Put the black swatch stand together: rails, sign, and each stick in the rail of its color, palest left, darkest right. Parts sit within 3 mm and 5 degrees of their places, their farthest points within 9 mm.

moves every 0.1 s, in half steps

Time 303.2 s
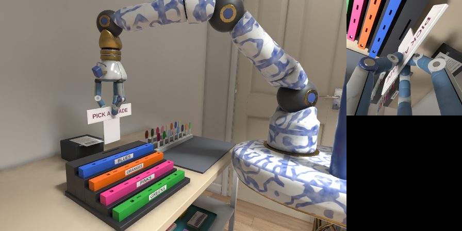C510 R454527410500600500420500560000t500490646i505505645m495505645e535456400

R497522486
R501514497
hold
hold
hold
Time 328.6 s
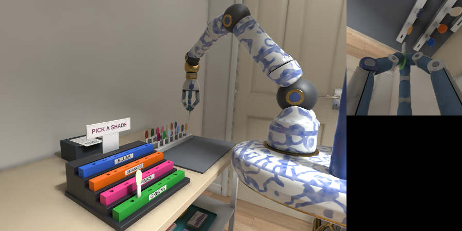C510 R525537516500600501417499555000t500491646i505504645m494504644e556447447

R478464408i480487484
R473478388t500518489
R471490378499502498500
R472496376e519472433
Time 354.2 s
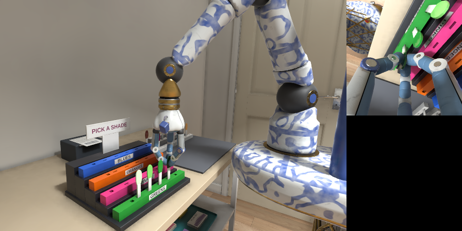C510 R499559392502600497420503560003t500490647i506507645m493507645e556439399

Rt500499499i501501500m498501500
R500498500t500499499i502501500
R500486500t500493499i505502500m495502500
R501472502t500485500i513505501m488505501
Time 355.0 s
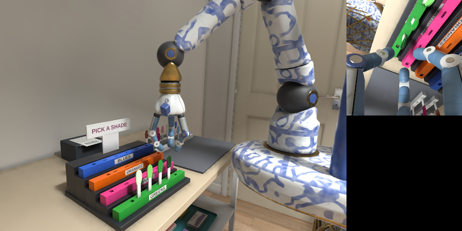C510 R499547397502600497420503560035t500474647i522513646m478513646e563436401

R501474598503498501500
R500482618
R501488628503498501500
R500494630
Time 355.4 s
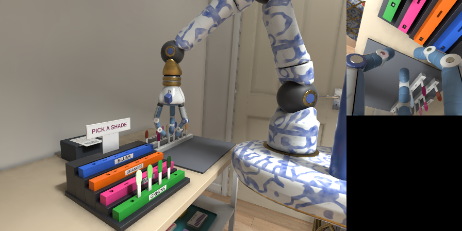C510 R500544422501600498419502559035t500474647i522513646m478513647e565434409

R502496630502498499500
R500496630502498499500
R501498632503498501500
R503500632503498501500
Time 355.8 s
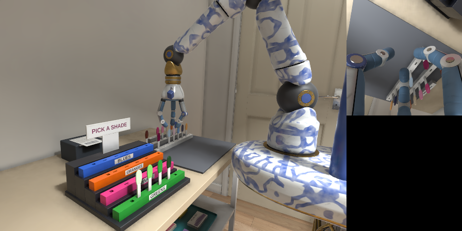C510 R502543449501600498418502557035t500474647i522513646m478513647e562435417

R502502630503498501500
R500504630503498501500
R501510628504498500500
R501514621504498500500
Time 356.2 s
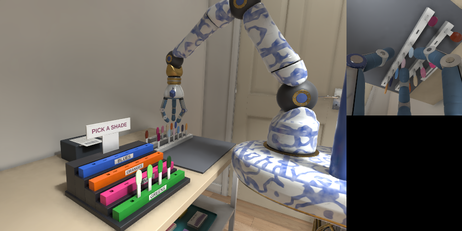C510 R503545476501600499417501556035t500474647i522513646m478513647e556440428

R502522595503498501500e469530542
R501530566
R500532534
R499528513
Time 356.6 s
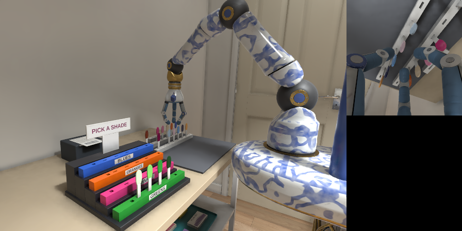C510 R504551489500600499417501555035t500474647i522513646m478513647e550446436

R500516500
R499506498
R499500498
hold
R499502498t500504500i498499500m502499500
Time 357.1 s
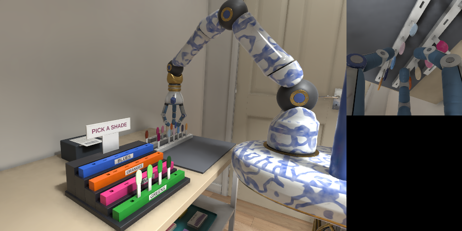C510 R504552489500600500417500555035t500474647i522513646m478513647e549447436

R501512497t500506500i496498500m504497500
R500524496t500506500
R500532496t500506500i496498500m504497500
R501532497t500506500i496498500m505498500
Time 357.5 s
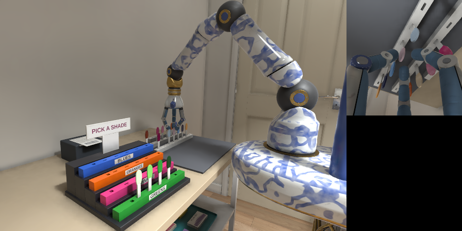C510 R504558488500600500417500555024t500482647i518511646m482510647e548448437

R500526500t500506500i496498500m505498500
R500516500t500506500i496497500m505498500
R500506500t500506500i496497500m505497500
Rt500506500i496497500m505497500
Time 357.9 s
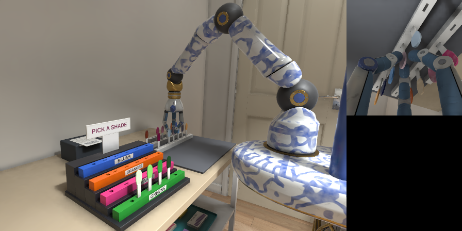C510 R504561488500600500417500555011t500489647i513508647m488507647e547450438

Rt500506500i496498500m505497500
Rt500502500i495498500m505497500
Rt500505497i495497497m505496497
Rt500512492i487492491m513491490
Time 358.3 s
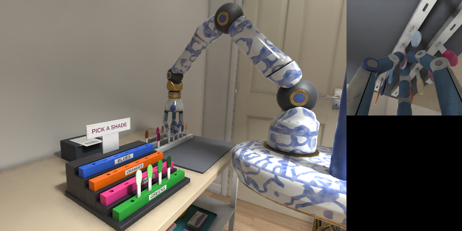C510 R504561488500600500417500555005t500491647i510507647m491506647e547449438

Rt500519488i480487485m520487484
R500498500t500520487i481486485m519486484
R500486500t500519488i484486487m516486486
R500470500i485486488m516486487
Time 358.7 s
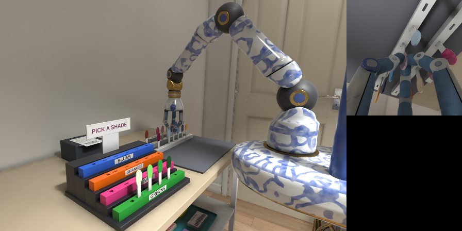C510 R504559488500600500417500555000t500493646i506506644m495506644e547449438

R500444500t500518489m516485487
R499422498
R498410488i482488487m518487486
R494410472
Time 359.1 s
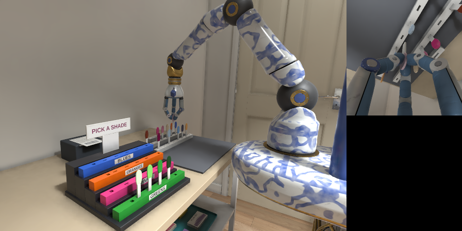C510 R503543486500600500417500555000t500493646i506506644m495506644e553444434

R488424445
R480442413
R474462392499502498500
R470478381
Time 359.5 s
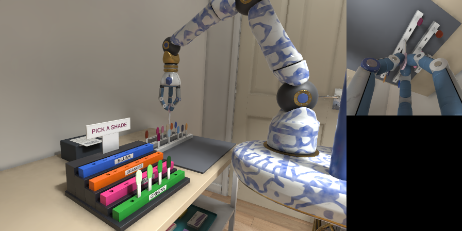C510 R498531468500600501417500556000t500493646i506506644m495506644e559438425

R470492375497502497500
R469498373
R470502375497502499500
R470506375497502499500e493502458
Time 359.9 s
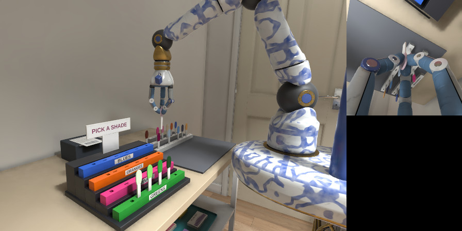C510 R491531441501600500418501557000t500493646i506506644m495506644e560436416

R470510375e487506456
R470512375497502499500
R472512376497502499500
R470514377497502499500
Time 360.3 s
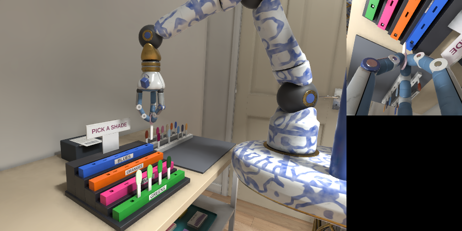C510 R483534415503600499419503558000t500493646i506506644m495506644e556438408

R470516375
R470520377497502499500
R470522377
R470526381497502499500
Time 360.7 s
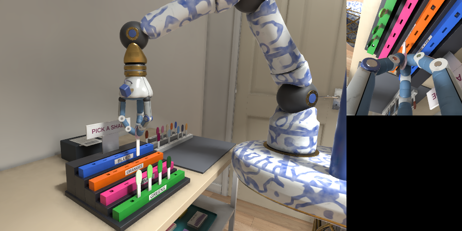C510 R476538389504600498420504559000t500493646i506506644m495506644e550444398

R476532398
R482536424
R490532457
R495528482
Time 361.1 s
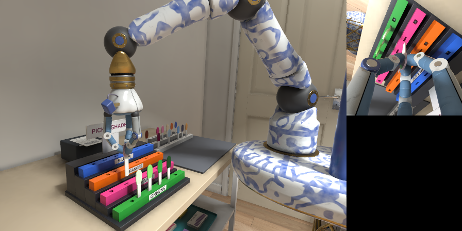C510 R472545375504600498420505560000t500493646i506506644m495506644e543451391

R499516498
hold
hold
hold
hold
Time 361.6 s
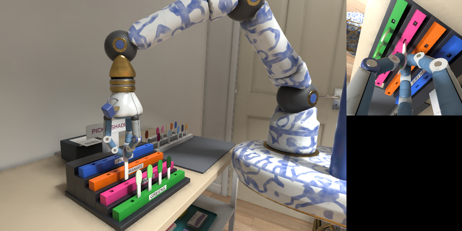C510 R472547375504600497420504560000t500493646i506506644m495506644e543451391

R500504500
R502508499
R502512499
R500512500
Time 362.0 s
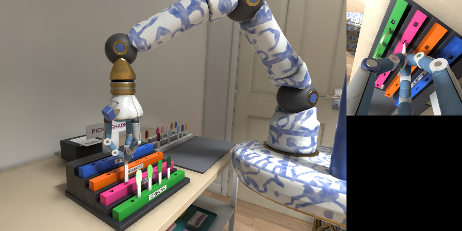C510 R472549375504600497420504560000t500493646i506506644m495506644e542451391

R500512500
R500510500
R500500500
hold
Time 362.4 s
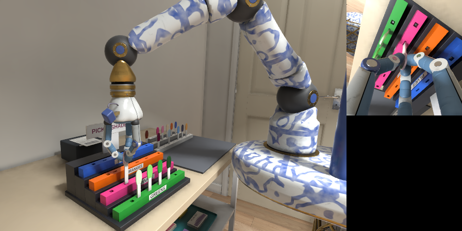C510 R472549375504600497420504560000t500493646i506506644m495506644e542452390

R500500500
hold
hold
hold
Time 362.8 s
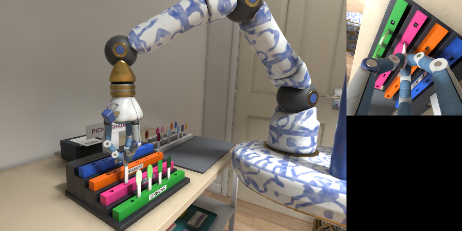C510 R472549375504600497420504560000t500493646i506506644m495506644e542452390

hold
hold
hold
hold
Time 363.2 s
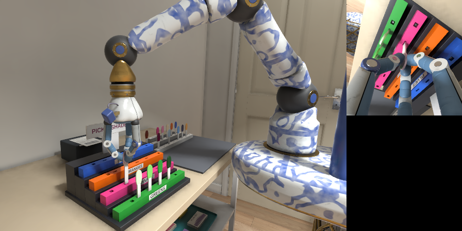C510 R472549375504600497420504560000t500493646i506506644m495506644e542452390

hold
hold
hold
hold
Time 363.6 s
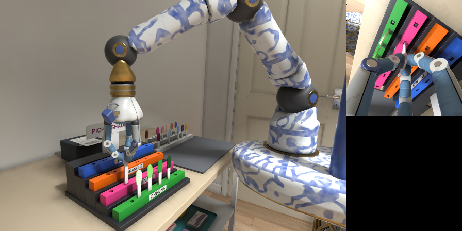C510 R472549375504600497420504560000t500493646i506506644m495506644e542452390

hold
R500496500
R500492500
hold
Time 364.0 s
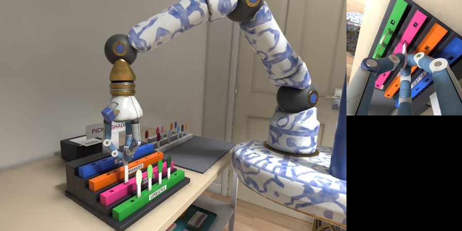C510 R472549375504600497420504560000t500493646i506506644m495506644e542452391

R502498499
R502504499
R502508499
R500510500
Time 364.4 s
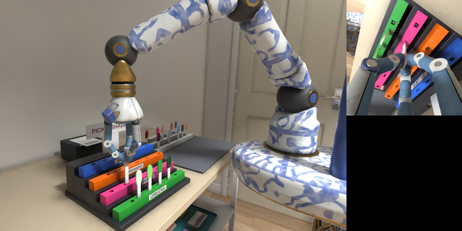C510 R472550375504600498420504560000t500493646i506506644m495506644e542452390

R500512500
R500512500
R500510500
R499510498503502501500
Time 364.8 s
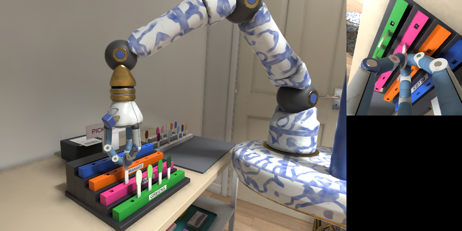C510 R472552375504600498420504560000t500493646i506506644m495506644e541453390

R499510498
R501510497503500501500
R500508500
hold
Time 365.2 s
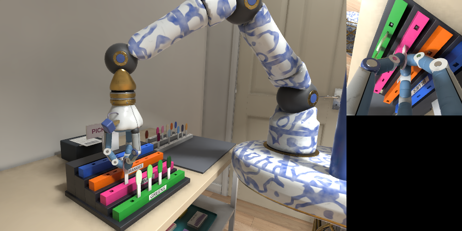C510 R472554374503600499420503560000t500493646i506506644m495506644e541453389

R501502502
R500500500
hold
R500500500
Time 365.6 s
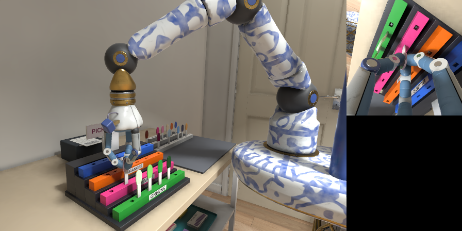C510 R472554374503600499420503560000t500493646i506506644m495506644e541453389

hold
Rm518486485
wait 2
Rt500511494i489492493m511491492
R500498500t500502499i498499499m502498499
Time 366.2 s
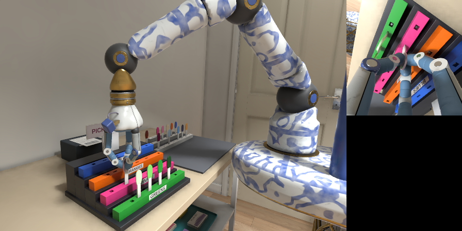C510 R472554374503600499420503560000t500493646i506506644m495506644e541453389

Rt500499500i501500500m499500500
Rt500499500i501501500m499501500
Rt500499499i502501499m499501499
R501498502t500498499m498501499
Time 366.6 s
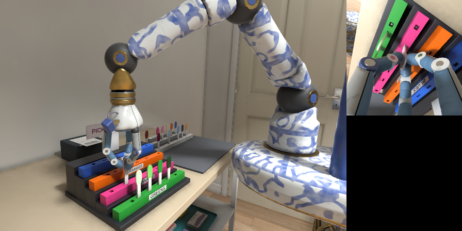C510 R472554374503600499420503560005t500490646i508508644m493507645e541453389

R501488502t500491499i507503500m493503500
R500474500t500484500i513506502m486506502
R500452500i513505502m487505502
R502436506t500492501i509503502
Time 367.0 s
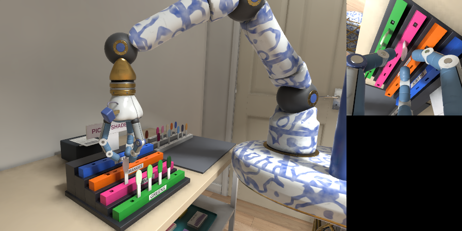C510 R472547375503600499420503560031t500475646i519512646m481512646e543451390

R504428522
R505428541
R507440570500498500500m499500500
R511456596i501500500
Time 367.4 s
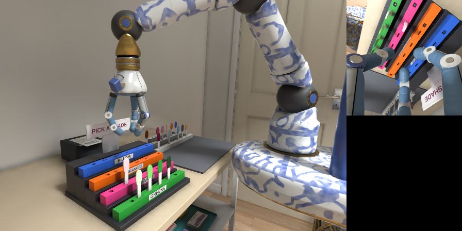C510 R474533386502600499420503560035t500474647i522513646m478513646e548445395

R513474615500498500500
R512486622
R512494622503498501500
R512500622
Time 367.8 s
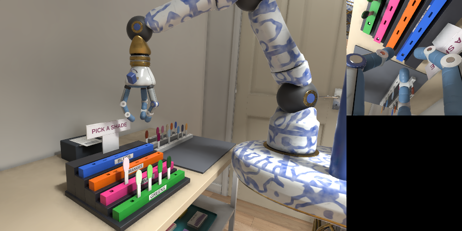C510 R477530411502600499419502558036t500474647i522513646m478513646e553441405

R514504621
R514508623500498500500
R514508623
R513510624503498501500
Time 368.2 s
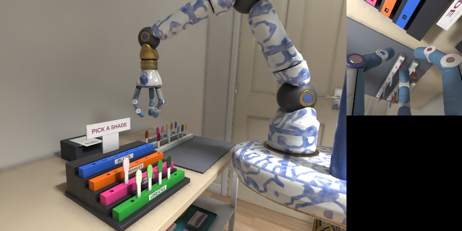C510 R481532437502600499418502558036t500474647i522513646m478513646e553440414

R512514622
R514516621
R514518621501498502500
R514518621e480520542
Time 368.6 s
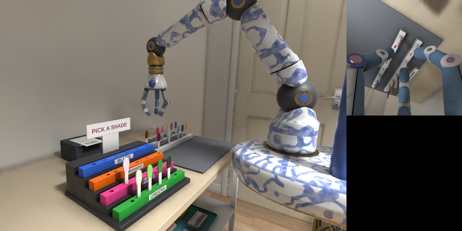C510 R485535462501600499417501556036t500474647i522513646m478513646e551442423

R513520619
R512524617503498501500
R512530617
R511536609
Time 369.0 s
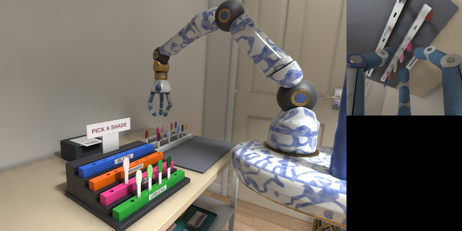C510 R489541487501600500417501556036t500474647i522513646m478513646e546449434

R508544584
R507548557
R502542529
R502532510
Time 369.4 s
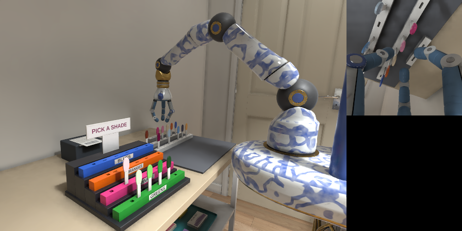C510 R490550497501600500417501556036t500474647i522513646m478513646e543456443

R500518500
hold
hold
hold
hold
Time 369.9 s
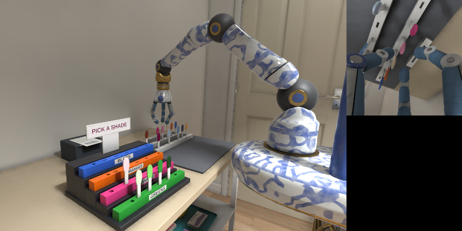C510 R490552497500600500417500556036t500474647i522513646m478513646e542456443

R499514498t500503500i498499500m502499500
R501528497t500506500i496498500m504498500
R501536497
R499534498t500506500i496498500m504498500
